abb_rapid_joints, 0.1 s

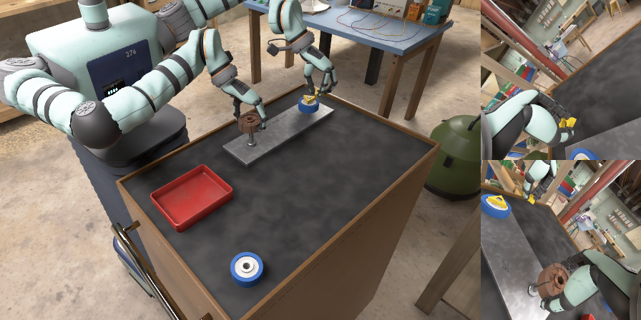R joints 96 20 -62 95 92 -117 118, 479 104 91, 0 0 -100, 98 17 0, 54, tips 13 8 105, 18 76 107, 3 72 106. L joints 110 84 -96 111 90 -73 90, 551 297 112, 6 1 -100, -98 -19 -6, 12, tips 13 -24 104, 21 -45 106, 3 -54 106. Torso joints 240. Base. Camera 938 -383 563, -54 52 -67, 73 68 -6
T_ROB_R: MoveAbsJ [95.8,19.6,-61.7,94.7,92.0,-117.3,117.7], vmax, fine, tool0;
T_ROB_R: g_MoveTo 53.6;
T_ROB_R: Set_thumb [13.3,7.6,104.9];
T_ROB_R: Set_index [17.5,75.7,107.5];
T_ROB_R: Set_middle [2.7,72.0,105.5];
T_ROB_L: MoveAbsJ [109.6,83.8,-96.2,111.2,90.4,-72.9,90.1], vmax, fine, tool0;
T_ROB_L: g_MoveTo 12.4;
T_ROB_L: Set_thumb [13.2,-24.2,104.0];
T_ROB_L: Set_index [21.3,-44.9,106.0];
T_ROB_L: Set_middle [2.6,-53.6,105.7];
Set_torso [240.4];
Set_base [0.0,0.0,0.0];

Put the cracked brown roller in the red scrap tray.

T_ROB_R: MoveAbsJ [95.0,27.2,-60.0,101.1,95.6,-118.1,117.0], vmax, fine, tool0;
T_ROB_R: g_MoveTo 39.0;
T_ROB_R: Set_thumb [12.3,22.6,102.9];
T_ROB_R: Set_index [17.4,73.7,107.8];
T_ROB_R: Set_middle [3.7,62.0,103.5];
T_ROB_L: MoveAbsJ [109.7,83.7,-96.2,111.2,90.5,-73.1,90.4], vmax, fine, tool0;
T_ROB_L: g_MoveTo 0.0;
T_ROB_L: Set_thumb [17.4,-39.2,99.2];
T_ROB_L: Set_index [17.0,-32.4,100.5];
T_ROB_L: Set_middle [3.8,-44.9,102.2];
Set_base [0.1,0.1,0.0];
